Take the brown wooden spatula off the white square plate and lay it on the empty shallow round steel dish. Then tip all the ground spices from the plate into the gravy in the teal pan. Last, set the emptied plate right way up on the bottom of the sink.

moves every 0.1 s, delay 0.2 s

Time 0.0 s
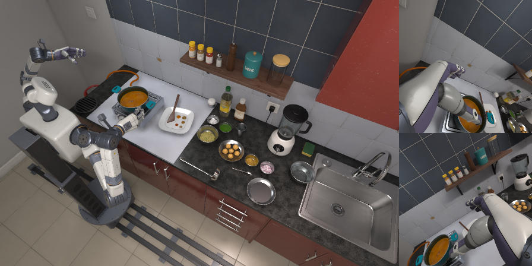C553 R413718446474538589594488533096t515488623i521606624m504606625r487607622l472604602e398779361 L313722564592538487488496401096t515512623i521394624m504394625r487393622l472396602e212765559

hold
B500497501
B500489504
B500478508
B500468512
B500458515
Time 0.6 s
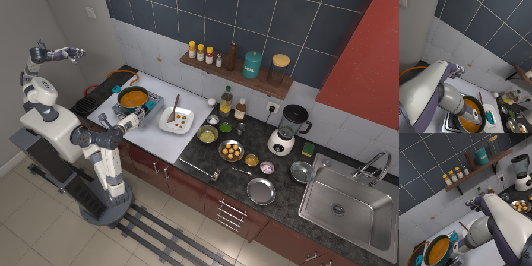C553 R415717446473539588593488534096t515488623i521606624m504606625r487607622l472604602e402779360 L314723562592538488489496401096t515512623i521394624m504394625r487393622l472396602e214765556

B499449518
B498442521
B497437523
B496435524
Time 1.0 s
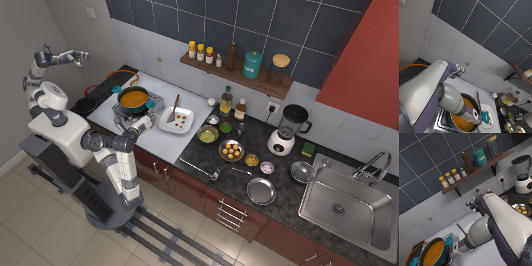C553 R434718441468539587591488539096t515488623i521606624m504606625r487607622l472604602e425779355 L327722552592538493494496400096t515512623i521394624m504394625r487393622l472396602e226765541

B495433525
B493432525
B492435524
B492439523
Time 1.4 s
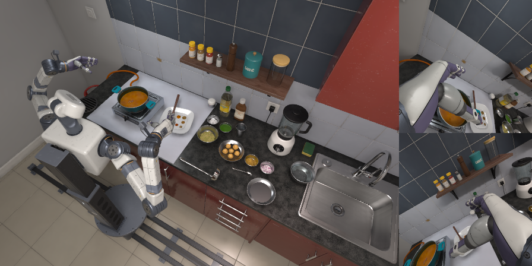C553 R458718436462539584588488545096t515488623i521606624m504606625r487607622l472604602e455779349 L344723538592538500501496400096t515512623i521394624m504394625r487393622l472396602e243765520

B492445521
B492451518
B492461515
B494470511
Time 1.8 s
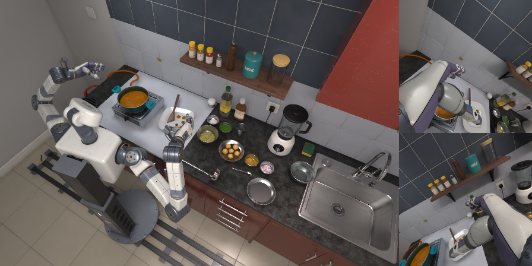C553 R479718431457538582585488551096t515488623i521606624m504606625r487607622l472604602e481779345 L358722526592538505508496400096t515512623i521394624m504394625r487393622l472396602e259765502

B496481507
B498492503
hold
hold
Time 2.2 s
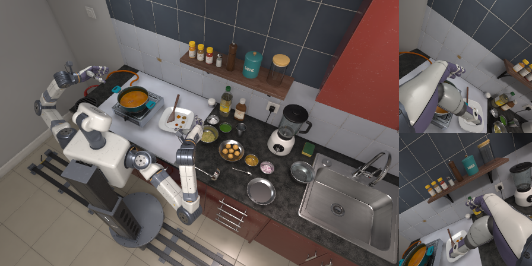C553 R486718428455538581584488553096t515488623i521606624m504606625r487607622l472604602e490779343 L363722521592538508510496401096t515512623i521394624m504394625r487393622l472396602e264765495

hold
hold
hold
hold
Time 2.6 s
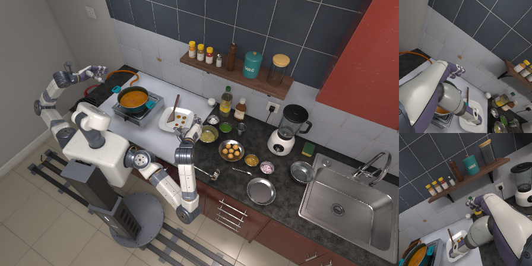C553 R485718429455539581584488553096t515488623i521606624m504606625r487607622l472604602e490779343 L362722522592538507510496401096t515512623i521394624m504394625r487393622l472396602e264765495

hold
hold
hold
hold
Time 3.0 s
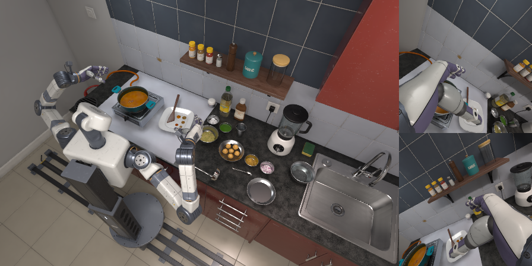C553 R485718429455539581584488553096t515488623i521606624m504606625r487607622l472604602e490779343 L362722522592538508510496401096t515512623i521394624m504394625r487393622l472396602e264765495

hold
Ri498500500m500487500r500495501
Ri496500500m500461491r500472499l501485506
Ri495500500m501444468r501440477l505454502
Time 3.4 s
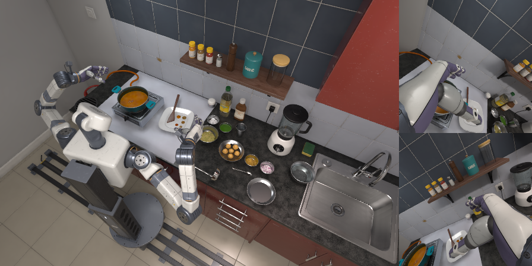C553 R486718429455539581584488553096t515488623i521606624m504603625r487606622l472604602e490779343 L363722521592538508510496401096t515512623i521394624m504394625r487393622l472396602e264765495

Rm502454454r502442452l507437477
Ri498500500m502477460r505467448l506453454
Rm501494479r502492471l504482458
hold
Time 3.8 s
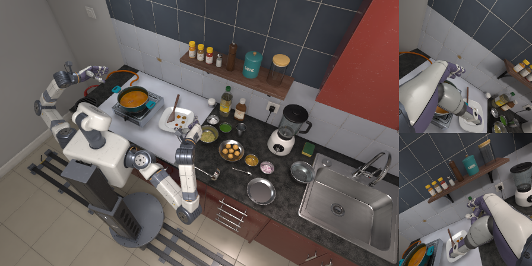C553 R485718429455539581584488553071t515488623i516604624m506544581r490540578l478539582e490779343 L362722521592538508510496401096t515512623i521394624m504394625r487393622l472396602e264765495

Rr500500498l501500496
Rr500500496l501500497
R501499502500499499500
R502498505499498496500r500500498l500500499
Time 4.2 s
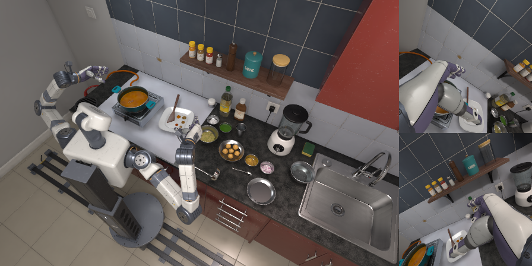C553 R485718429455539581584488553072t515488623i516605624m506543575r490540568l479538562e490779343 L362722521592538508510496401096t515512623i521394624m504394625r487393622l472396602e264765495

R503497510498497493500l500501500
R504496515497496490500
R505495520496494487500e513482510
R507495525496492484500e515479514
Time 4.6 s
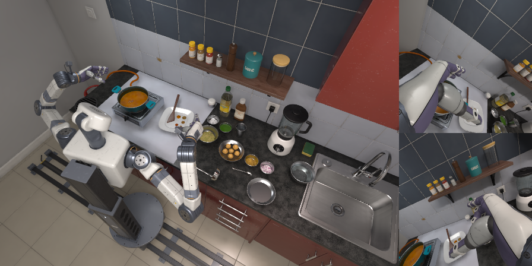C553 R487717433456545577580482557072t515488623i515605624m506543575r490540566l479539560e493776346 L362722521592538508510496401096t515512623i521394624m504394625r487393622l472396602e264765495

R508495530496490481500e518479519
R508496537496489479500e521478526
R508499543495488477500e522477531
R508502550495486475500e523477538
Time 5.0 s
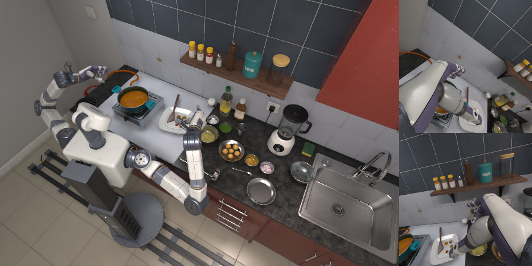C553 R490715444460561568565467569072t515488623i515605624m506543575r490540566l479539560e501767353 L362722521592538508510496401096t515512623i521394624m504394625r487393622l472396602e264765495

R507506556495484474500e521480543
R506512562495482473500
R504518567496481473500
R502525569497480474500
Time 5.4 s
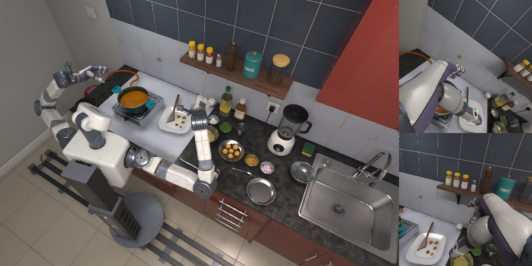C553 R494719467472580553531455584072t515488623i515606624m506543575r490540566l479539560e511757372 L362722521592538508510496401096t515512623i521394624m504394625r487393622l472396602e264765495

R498532572497479473500e511496560
R494540573498478474500e507506563
R490548575499477475500
R486554573500477476500
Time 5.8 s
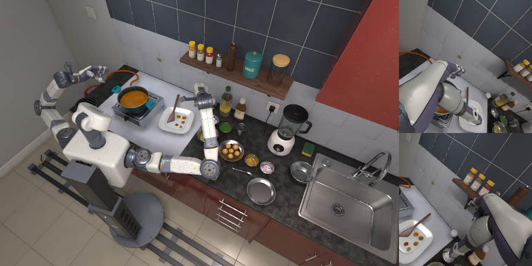C553 R495732497490590542486457589072t515488623i515606624m506543575r490540566l479539560e516756397 L362722521592538508510496401096t515512623i521394624m504394625r487393622l472396602e264765495

R480559568500477477500e492520558
R474564563501476478500e487526558
R470568559502476480500e483531553
R467568552503477482500e480532546
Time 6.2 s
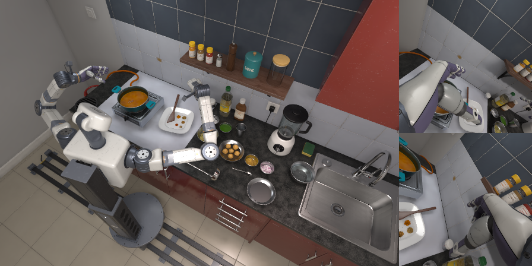C553 R488757526506591540444470577072t515488623i515606624m506543575r490540566l479539560e513764423 L362723521592538508510496401096t515512623i521394624m504394625r487393622l472396602e265765495

R464569545503478484500e477534541
R461567538503478486500e475534536
R461562531503480488500e474533530
R461559524503482489500e474531525
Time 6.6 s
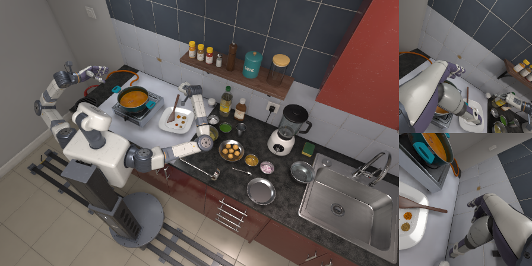C553 R474786547513588546417484553072t515488623i515606624m506543575r490540566l479539560e504778441 L362722522592538508510496401096t515512623i521394624m504394625r487393622l472396602e264765495

R463553519503484490500e475528520
R466545514503485492500e478523516
R470537510503488494500e481520512
R476531507503490495500e484517508
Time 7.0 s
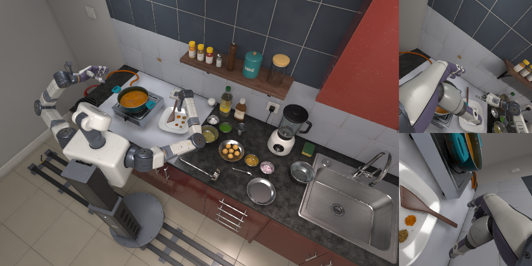C553 R458808556513584552405495531072t515488623i515606624m506543575r490540566l479539560e494790450 L362722522592538508510496401096t515512623i521394624m504394625r487393622l472396602e264765495

R482522504502493497500e488513505
R488514502501495498500
hold
R499501500
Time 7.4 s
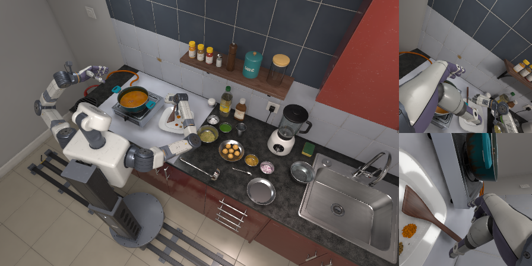C553 R450818558511582556402500520072t515488623i515606624m506543575r490540566l479539560e488795453 L362722521592538508510496401096t515512623i521394624m504394625r487393622l472396602e264765495

R500500500
hold
Rt500501500i500499500
R500504501t500512501i500489501
R501510504t500512501i500488501
R502514506500501500500t500513499i500485495
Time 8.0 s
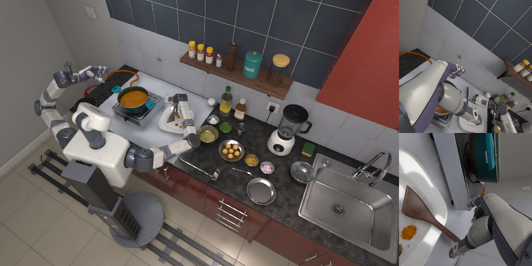C553 R450819559511582556402500519070t515489623i516604624m506543575r490540566l479539560e488795453 L362722521592538508510496401096t515512623i521394624m504394625r487393622l472396602e264765495

R502515507t500511493i500486487
R502516507t500513486i500486484
R502516507t501511484i501489488
R502516506t501512489i501490495
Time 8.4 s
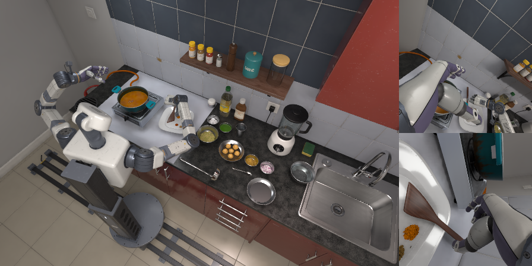C553 R451825561512582556402500520041t515507620i516583616m506543575r490540566l479539560e486797454 L362722521592538508510496401096t515512623i521394624m504394625r487393622l472396602e264765495

R502516506500501500500t501512495i501491499
R502516506t501510498i501495499
R501514506t500503499i500497499
R501512505i500499500
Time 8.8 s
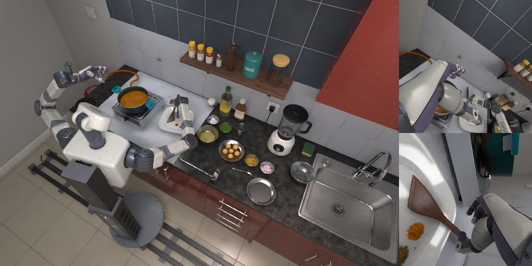C553 R451832564512582556402500521020t517522607i517570608m506543575r490540566l479539560e483799455 L362722521592538508510496401096t515512623i521394624m504394625r487393622l472396602e264765495

R501510503
R501509502t500498500
R500509501t501504499i501495498m500500498r500501498l500500498
R500508501t500502500i500499500m500500499r500501500l500499500
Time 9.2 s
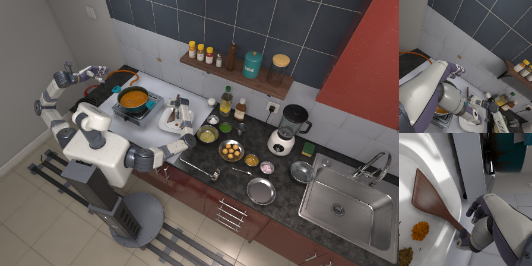C553 R452837566512582556402500521018t516523606i517569608m506543575r490540566l479539560e481801456 L362722521592538508510496401096t515512623i521394624m504394625r487393622l472396602e264765495

R500508501t501505499i501495498m500500499r500500499l500500499
R501508501t500500501i499502501m500500501r500500501l500500501
R501509501
R500509501
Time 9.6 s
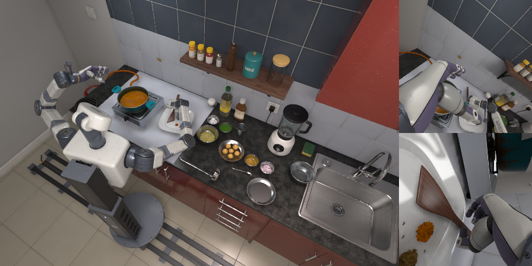C553 R452840566512582556402500521013t517527606i518565607m506543573r490540565l479539559e480802457 L362722521592538508510496401096t515512623i521394624m504394625r487393622l472396602e264765495

R499509501i500501500
R500508501
R500508501
R500506501
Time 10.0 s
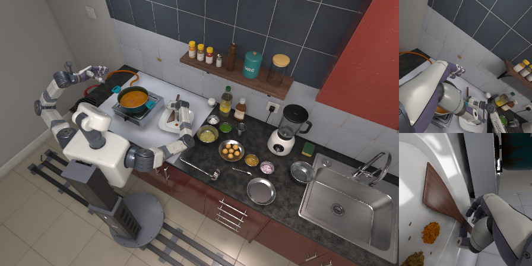C553 R452844566512582556402500521015t517526607i517568608m506543574r490540566l479539560e479803457 L362722521592538508510496401096t515512623i521394624m504394625r487393622l472396602e264765495

hold
hold
hold
hold
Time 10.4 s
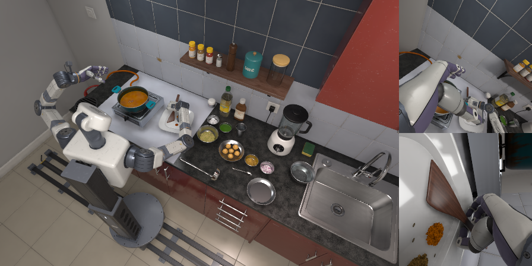C553 R452846567512582556402500521015t517526607i517568607m506543574r490540566l479539560e478804457 L362722521592538508510496401096t515512623i521394624m504394625r487393622l472396602e264765495

Ri500501501
Rt500505500i500496501
hold
Ri501495500
Rt501502500i501495500
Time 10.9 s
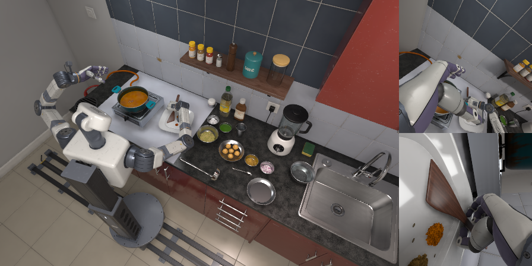C553 R452845567512582556402500521010t517529607i517565608m506543574r490540566l479539560e478804457 L362722521592538508510496401096t515512623i521394624m504394625r487393622l472396602e264765495

Rt501502500i501495500
Ri500495500
Rt500499499i500499500
Rt500502498i500498498m500500499r500500498l500500498
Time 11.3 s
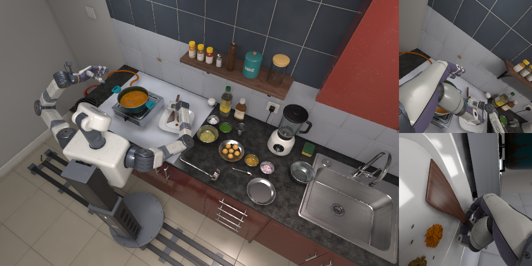C553 R452845567512582556402500521006t518531607i518561608m506543574r490540566l479539560e478804457 L362722521592538508510496401096t515512623i521394624m504394625r487393622l472396602e264765495

Rt500505497i501496497m500500497r500500497l501500497
hold
Ri501495499m500500497r500500497l501501497
Rt500502500i500497500m500500497r500500497
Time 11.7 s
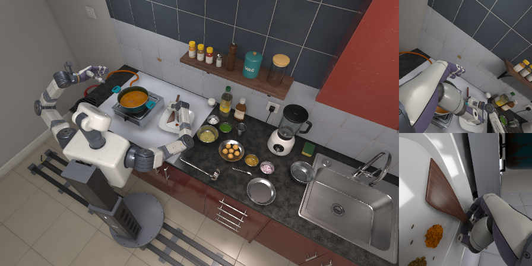C553 R452846567512582556402500521005t518532606i518560607m506543572r490540564l479539557e478804457 L362722521592538508510496401096t515512623i521394624m504394625r487393622l472396602e264765495

Rt500501500m500500497l500500498
Rm500500497r500500497l500500498
Rt500502498i501496498m500500497l500500498
R500500501t500504498i501495498m500500497r500501498l500501498
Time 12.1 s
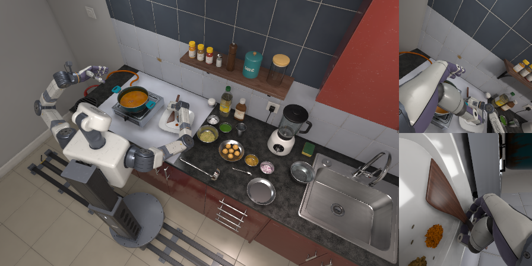C553 R452846567512582556402500521005t518532607i518560608m506543568r490540560l479540554e478804457 L362722521592538508510496401096t515512623i521394624m504394625r487393622l472396602e264765495

R501495501i501494498m500500497r500501498l500501498
R501489501t500502499i501496499m500501498
R500485500t500501499i500497499m500501500r499501499
R500484499r499501500l500500501
R499480497m500500502r500500501
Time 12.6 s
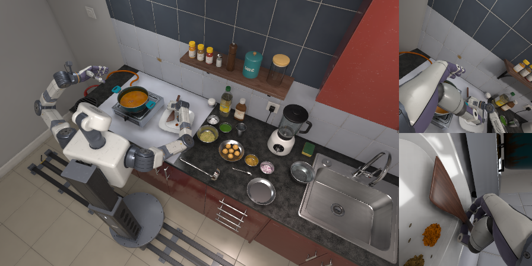C553 R452843567512582556402500521005t518532606i518560608m506544564r491541558l479541552e479802457 L362722522592538508510496401096t515512623i521394624m504394625r487393622l472396602e264765495

R499474495
R498467492
R499462490
R498460489e515485496
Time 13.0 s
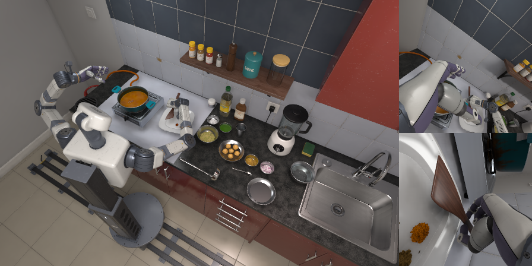C553 R452834565512582556402500521005t518532606i518560608m506544566r490541559l478541553e482799456 L362722522592538507510496401096t515512623i521394624m504394625r487393622l472396602e264765495

R498462490
R498470492
R498479494
R500490497
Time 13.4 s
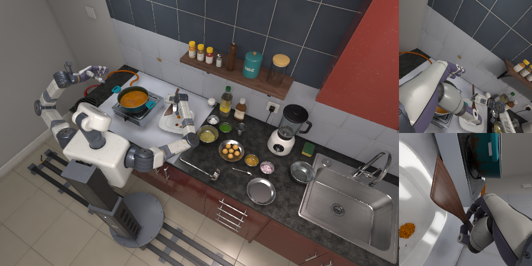C553 R451818561512582556402500521005t518532606i518560608m506544566r490541559l478541553e488794455 L362722521592538508510496401096t515512623i521394624m504394625r487393622l472396602e264765495

hold
R500500500
hold
R501500498500501500500
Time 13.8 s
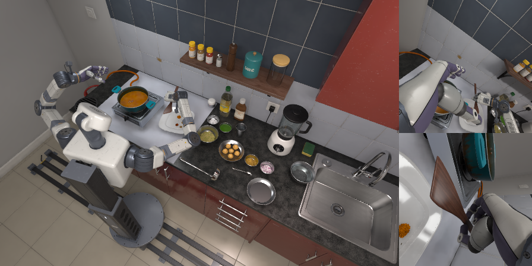C553 R451814560512582556402500521005t518532606i518560608m506544566r490541559l478541553e488793455 L362722521592538508510496401096t515512623i521394624m504394625r487393622l472396602e264765495

R505499491500502500500
R511497482500504500500
R518494472500507500500
R524492464500508500500
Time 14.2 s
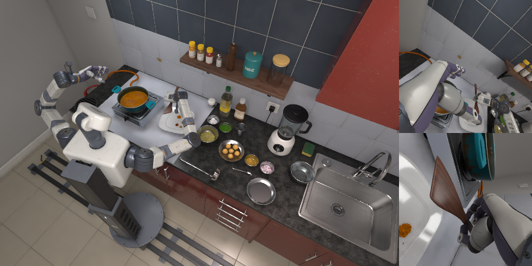C553 R452813557513582556403500523005t518532606i518560608m506544566r490541559l478541553e491794451 L362722522592538507510496401096t515512623i521394624m504394625r487393622l472396602e264765495

R527491458500509500500
R528491455500510500500t499501499i501496497r500500501l501499501
R528491455500510500500i501495497r499501500l501500500
R527491456500510500500t499502499m500500499r499501499
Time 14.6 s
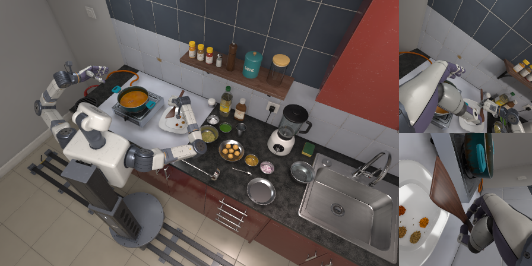C553 R462810541521582554406500535005t518532606i518560608m506544566r490541559l478541553e502793434 L362722521592538507510496401096t515512623i521394624m504394625r487393622l472396602e264765495

R528491456500510500500t500503499i501495498m500501498r500501498l500501498
R528491455500510500500t500504498i501494497r500501498
R529490454500511500500m500501498r500501498
R528490456500511500500t500505497i501494497
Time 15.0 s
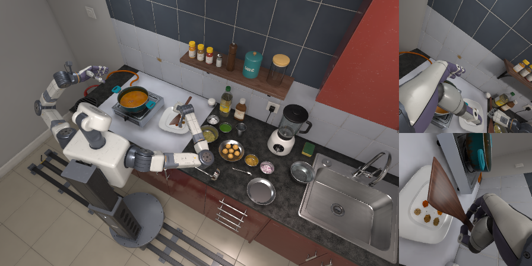C553 R474806522528581551413500549006t517532607i518560607m506545565r490542558l479541552e511787412 L362722522592538507510496401096t515512623i521394624m504394625r487393622l472396602e264765495

R529491455500510500500l500500499
R528491455500510500500m500500499
R529491455500510500500t500503498i501495498
R530492456500510500500t500504498i501494498e486422448
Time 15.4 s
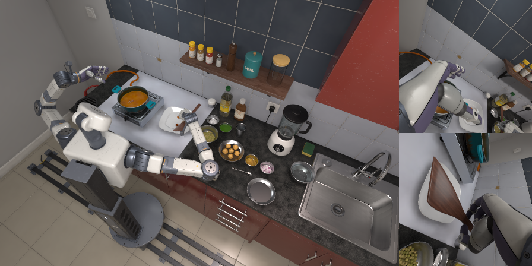C553 R486802502536581546421500561005t517532606i518560607m506545563r490543556l478542551e515768387 L363722521592538507510496401096t515512623i521394624m504394625r487393622l472396602e264765495

R531493457500511499500t500503498i501495498r500500499e478428453
R532494457500511499500
R534496457500511500500
R536497458500510500500t500504498i501494497
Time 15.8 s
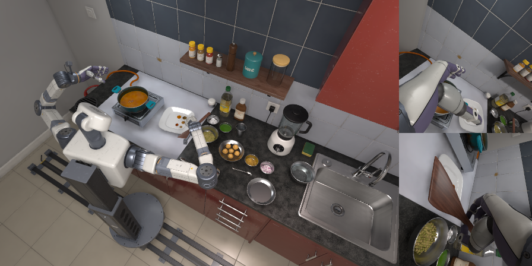C553 R498799484543580541431500573005t517532607i518560607m506545563r490543556l478541551e506738367 L362722521592538508510496401096t515512623i521394624m504394625r487393622l472396602e264765495

R536498459499510500500
R537499460499511500500t500502499i501495498
R537501461500511500500t500501499i501496498m500499501r500500501l500500501
R538503462500510500500t500500499i501497499m500499502r500500502l501500502
